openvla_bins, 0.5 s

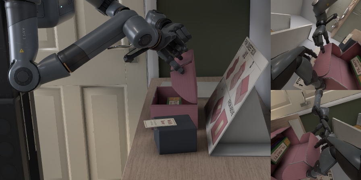R 148 -91 1366, 69 64 34, 13 -57 81, 53, tips 17 -1 124, 28 93 125, 6 44 75, -13 41 67. L 173 -135 1488, 54 81 -22, -8 31 95, 57, tips 16 5 123, 28 -93 125, 6 -44 75, -13 -40 67. Base. Camera 506, -5 -96 -27

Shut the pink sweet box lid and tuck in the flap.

109 137 133 135 126 121 130 128 128 128 128 128 128 128 128 128 128 128 128 114 134 135 102 137 155 138 128 125 128 128 128 128 128 128 128 128 128 128 128 128 128
